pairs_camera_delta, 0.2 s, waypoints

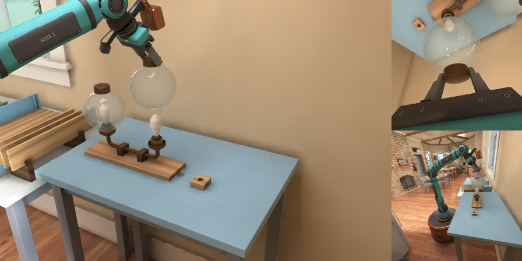R -136 -217 1130, 43 53 73, -70 -31 64, 55. Base. Camera 698, -1 -90 -44

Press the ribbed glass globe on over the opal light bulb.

position x=+0 y=+5 z=+2 rotation rx=+0.1 ry=+0.0 rz=-0.1 grip=-10 | base forward=+0 left=+0 turn_left=+0.0
